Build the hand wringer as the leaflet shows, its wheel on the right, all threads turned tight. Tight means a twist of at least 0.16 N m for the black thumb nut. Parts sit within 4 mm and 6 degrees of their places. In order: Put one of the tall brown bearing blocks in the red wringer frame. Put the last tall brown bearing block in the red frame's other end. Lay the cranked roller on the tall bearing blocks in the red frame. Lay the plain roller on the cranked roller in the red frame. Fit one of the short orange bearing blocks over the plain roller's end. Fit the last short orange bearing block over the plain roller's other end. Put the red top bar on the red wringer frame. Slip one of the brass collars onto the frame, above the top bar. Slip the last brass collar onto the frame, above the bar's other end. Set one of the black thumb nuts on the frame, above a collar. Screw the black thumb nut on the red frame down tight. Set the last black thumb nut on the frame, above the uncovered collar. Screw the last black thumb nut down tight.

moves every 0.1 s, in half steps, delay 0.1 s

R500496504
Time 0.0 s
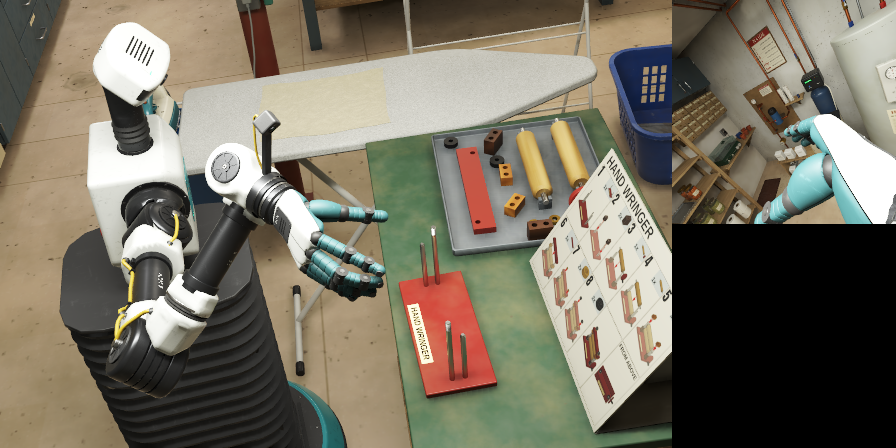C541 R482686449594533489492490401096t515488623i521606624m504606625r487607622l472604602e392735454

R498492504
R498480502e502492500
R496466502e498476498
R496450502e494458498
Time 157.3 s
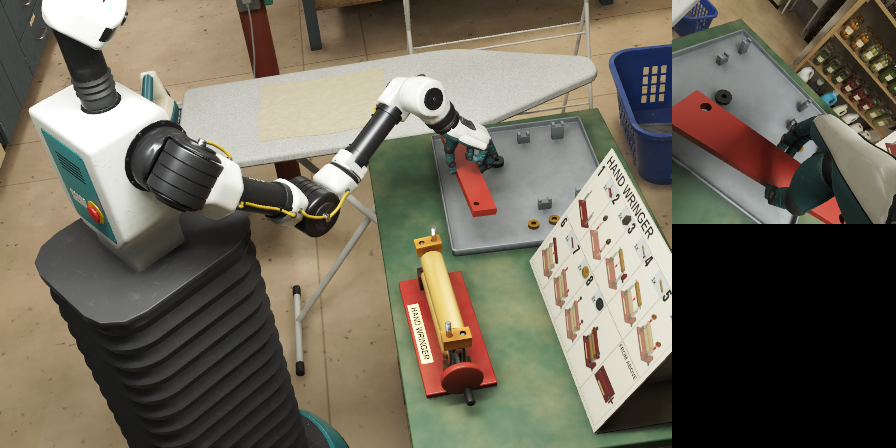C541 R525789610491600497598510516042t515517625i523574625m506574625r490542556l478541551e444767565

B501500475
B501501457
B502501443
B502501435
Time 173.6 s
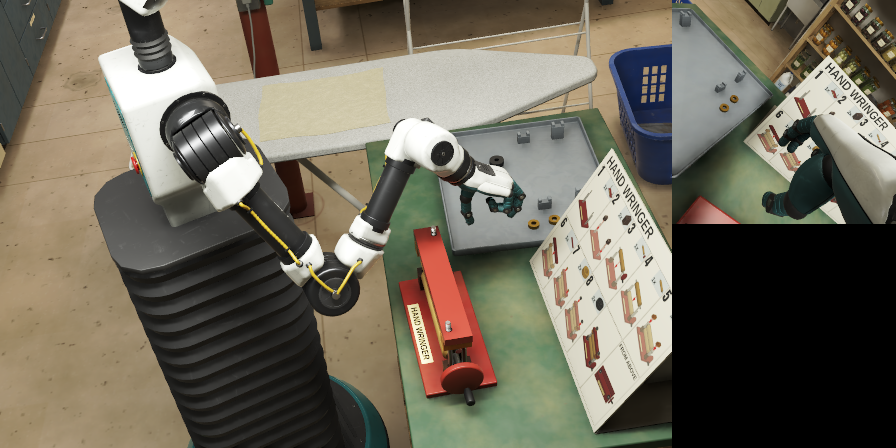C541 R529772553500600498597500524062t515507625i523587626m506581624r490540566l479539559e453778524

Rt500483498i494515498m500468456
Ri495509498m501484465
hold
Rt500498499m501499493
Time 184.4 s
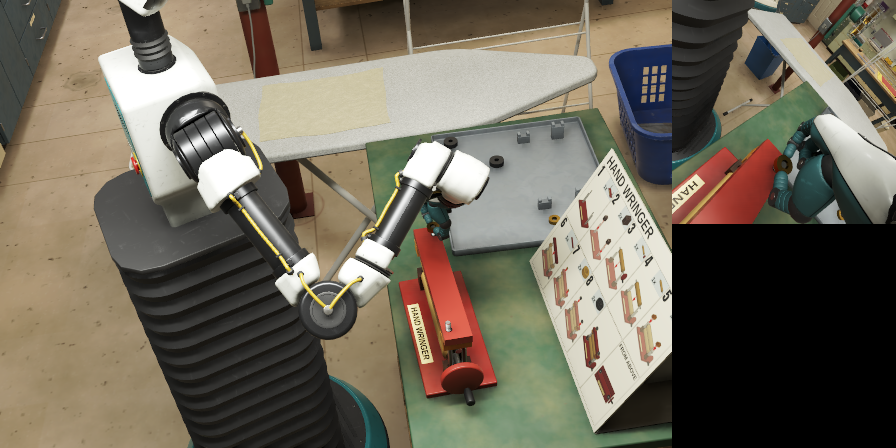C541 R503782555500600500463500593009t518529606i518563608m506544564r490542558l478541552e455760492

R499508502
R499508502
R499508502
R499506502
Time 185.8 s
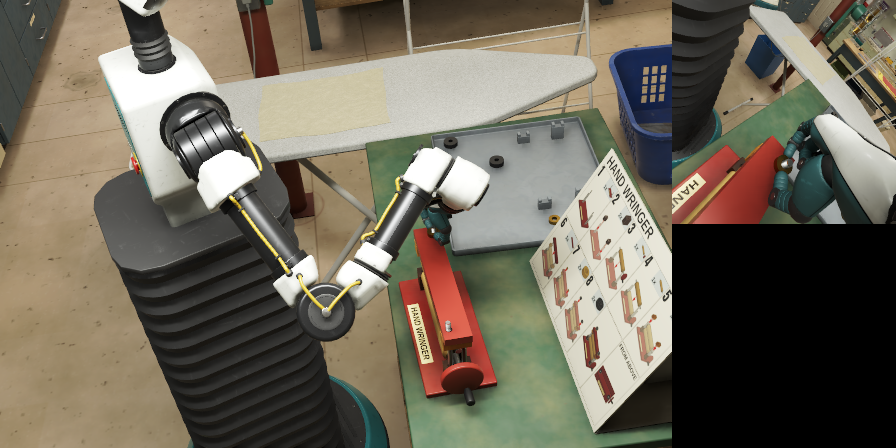C541 R503785555500600500463500593009t518529606i518563608m506544564r490542558l478541552e453762493

Rt499500500i500497499
Rt500500501i500499500
Rt500498500i500502500
Rt500496500i500505500
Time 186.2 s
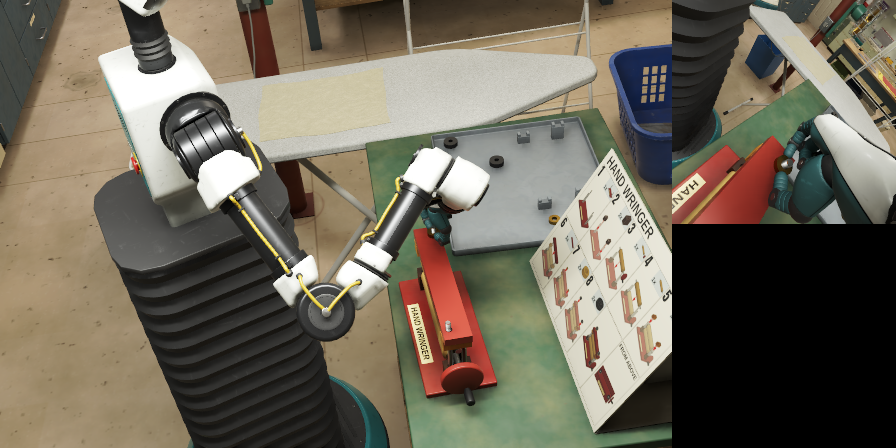C541 R503785555500600500463500593010t517529607i518563608m506544564r490542558l478541552e453762493

Rt499492501i499509500m500500502r500500502l500500502
Rt499494500m500499506r501498503l501498503
Rt499497499i499505500m500499507r500499506l500499505
Rt500500499m500500506
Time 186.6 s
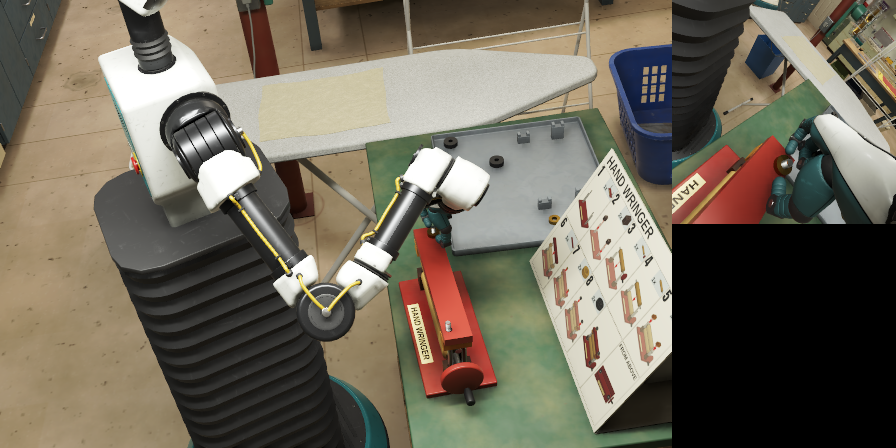C541 R503785555500600500463500593020t517522608i517570608m506544567r490541559l478540554e453762493

R499486502m500500504r500500504l500500503
R499464502
R511442510498508500500m500500502r500500502l501500502
R534432522498520499500i500499500
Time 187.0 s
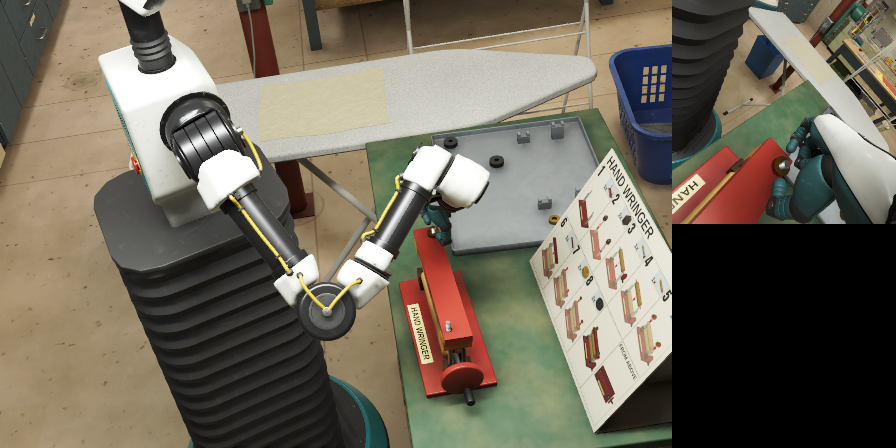C541 R503781555500600500463500593021t517522606i517572608m506543573r490540565l478539558e456760492

R562452540498536499500r500500501
R588486554498550499500
R601520566496560501500
R606538568496564499500
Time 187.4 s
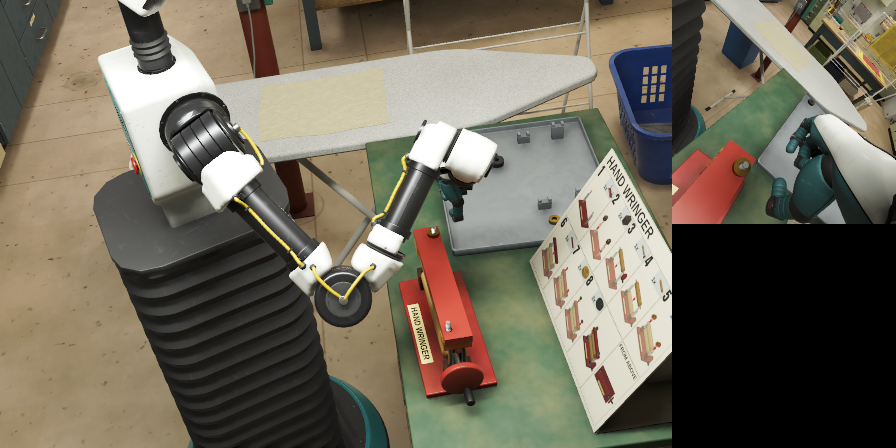C541 R514774561500600499483501599021t517522607i517572608m506544574r490540566l479539559e462764505

R603548565496564499500
R602552561495564497500
R597554558496564499500
R590556556497564497500
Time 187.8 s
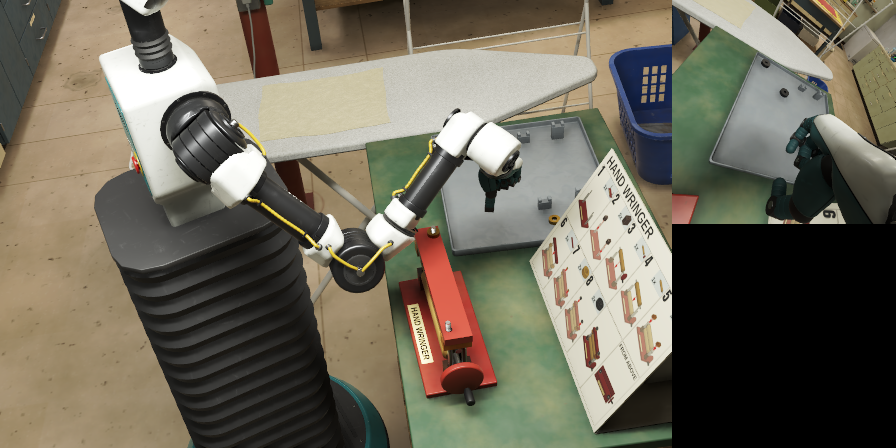C541 R538784576498600497531504595021t517522607i517571608m506544574r490540566l479539559e466771538

R585560553499566496500
R580564548499564494500
R578568547500564494500
R573572546500564494500
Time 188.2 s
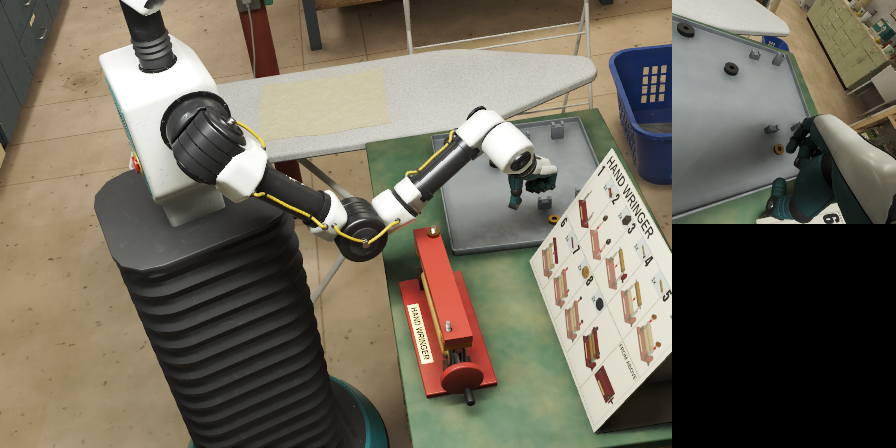C541 R555796586497600498569504572021t517522607i517571608m506544574r490540566l479539559e467768554

R562574540500558494500
R549574533500550494500
R534566522500534494500
R519554512499520496500
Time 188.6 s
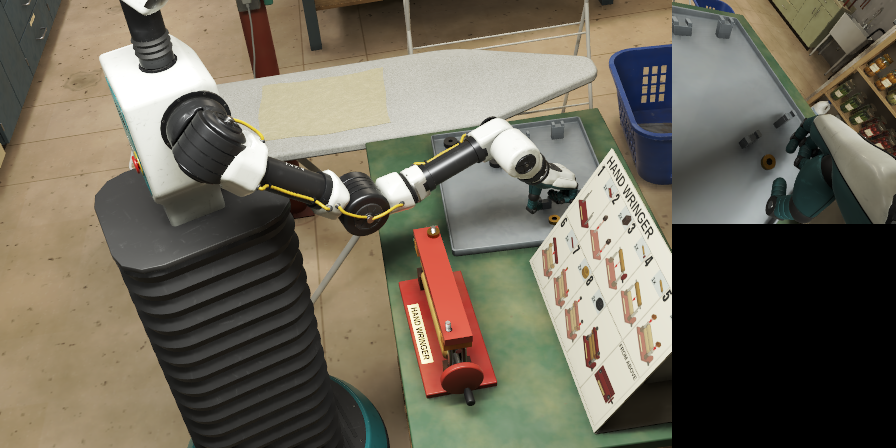C541 R567810593498600500590502543021t517522607i517571608m506544574r490540566l479539559e469763564

R505536505499510496500
hold
hold
R498496500
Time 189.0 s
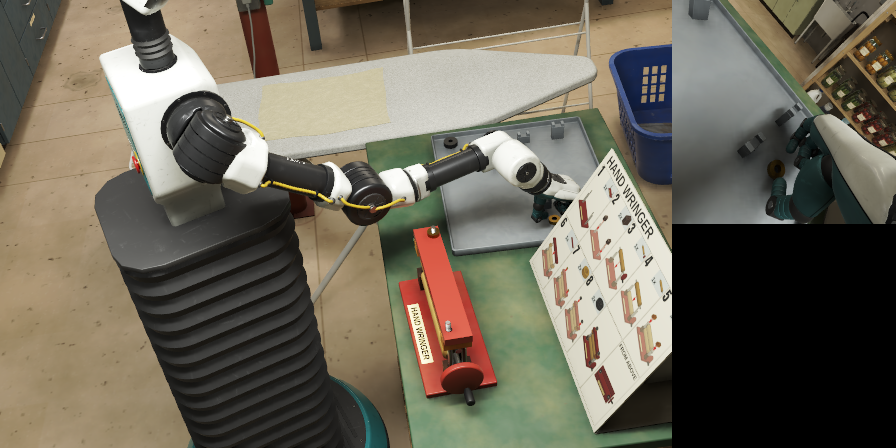C541 R569817594500600500593500537021t517522607i517571608m506544574r490540566l479539559e470762565

R498498500
hold
hold
R498500499
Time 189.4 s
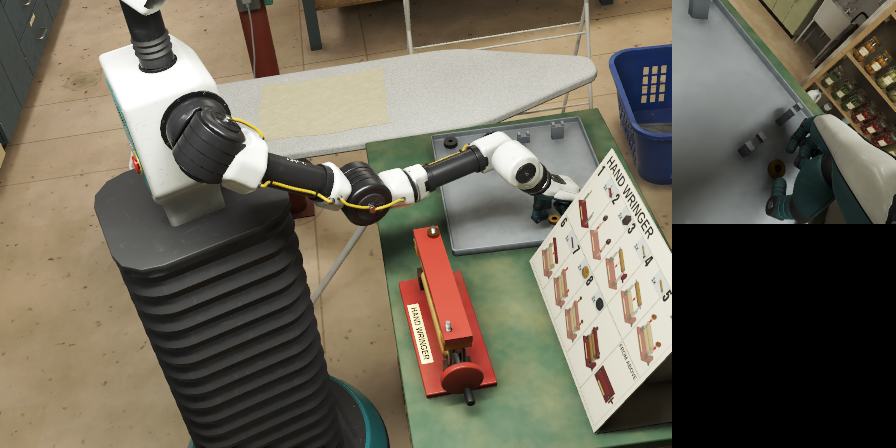C541 R569817594500600500593500537021t517522607i517571608m506544574r490540566l479539559e470762565

R498504499
R495506497
R496506499
R498506499
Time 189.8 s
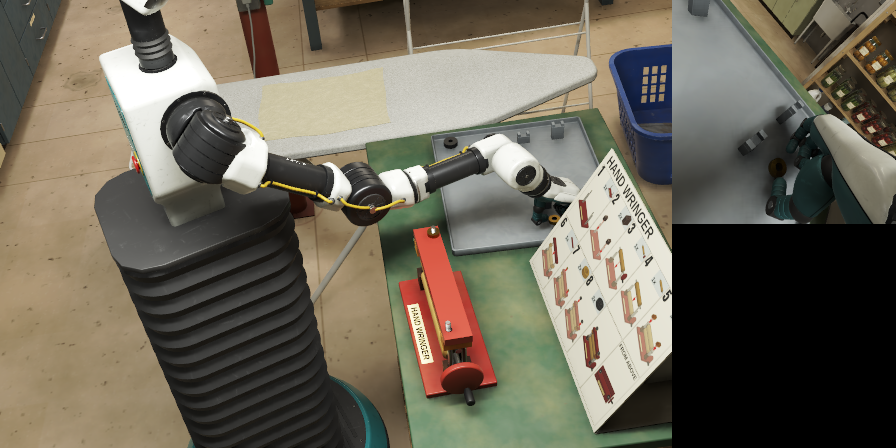C541 R569818594500600500593500537021t517522607i517571608m506544574r490540566l479539559e470762565

R498508500
R498506500
R496506501
R496506501
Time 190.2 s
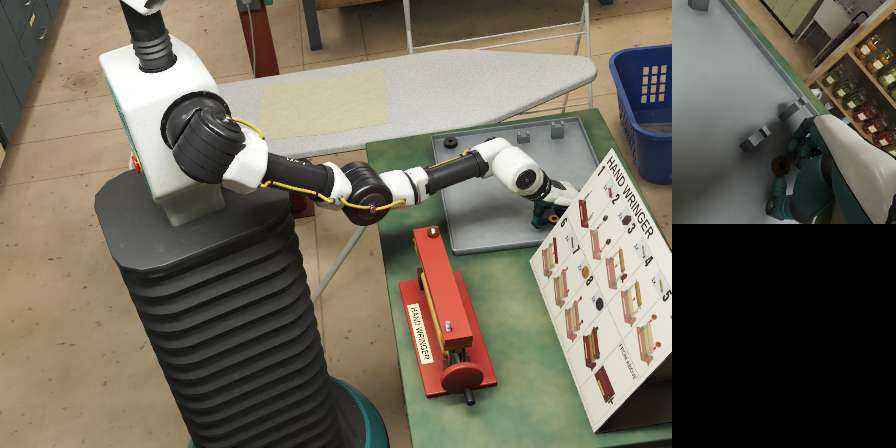C541 R569820594500600500593500537021t517522607i517571608m506544574r490540566l479539559e470762565

R496506501
hold
hold
Rt500505500i500496501
hold
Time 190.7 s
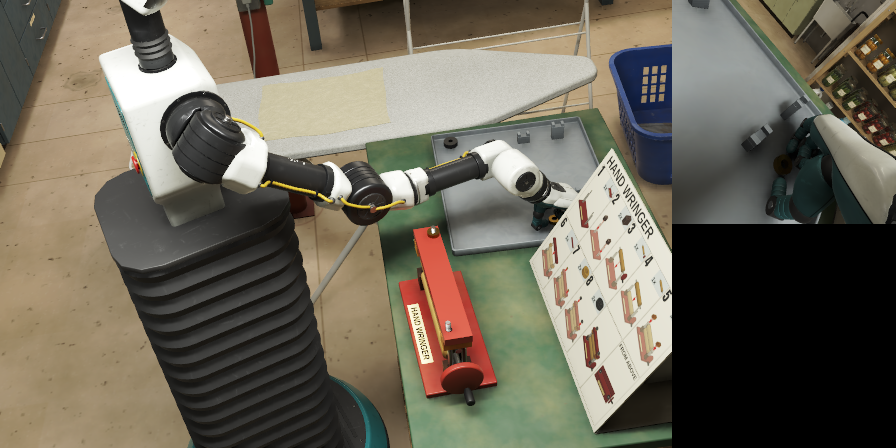C541 R569821594500600500593500537020t517522607i517571607m506544574r490540566l479539559e470762565

Ri500495501
R496500501i501495500
Rt501502500i501495500
Ri501495500
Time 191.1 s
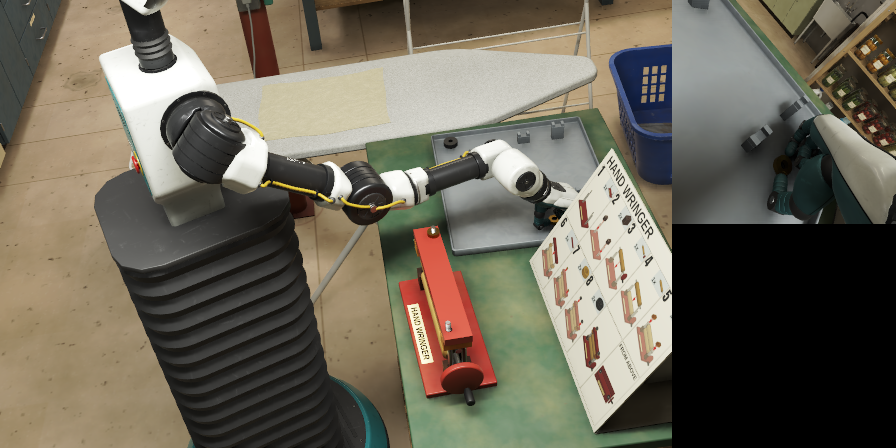C541 R569821594500600500593500537012t517527607i518565607m506544574r490540566l479539559e470762565

Rt500503500i500495501
R496498501t500499500i499500500
Rt500502499i500498499m500500498r500500499l500500499
Rt500503498m500500497r500500497l500500497
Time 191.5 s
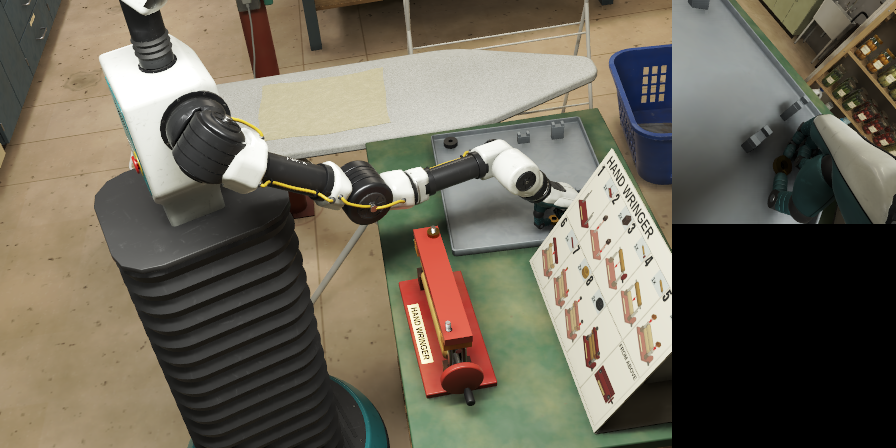C541 R569821594500600500593500537011t517527607i518562608m506544574r490540566l479539559e470762565

Rt501505499i501496499m500500497
Rm500500497r500500497
Rt500503499m500500497r500500497l501501498
Rm500500497l501501498
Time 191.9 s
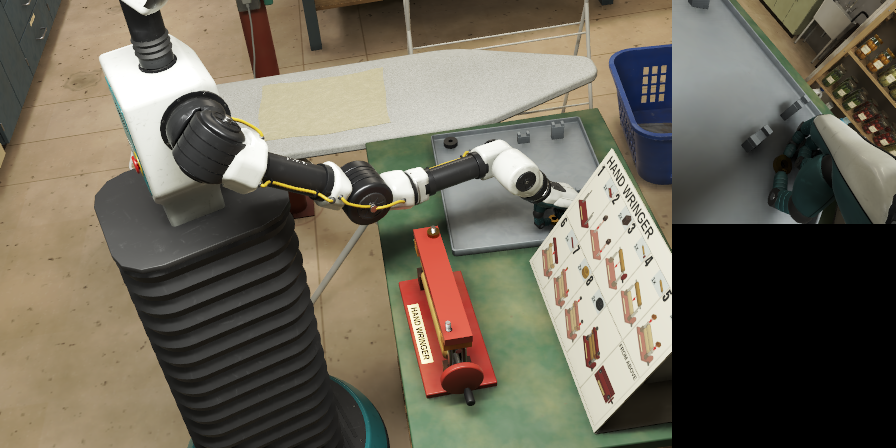C541 R569821594500600500593500537009t518529607i518562608m506544570r490540562l479540556e470762565

Rm500500497r500500497l500501498
hold
Rm500500497r500501498l500500498
hold
R498486500
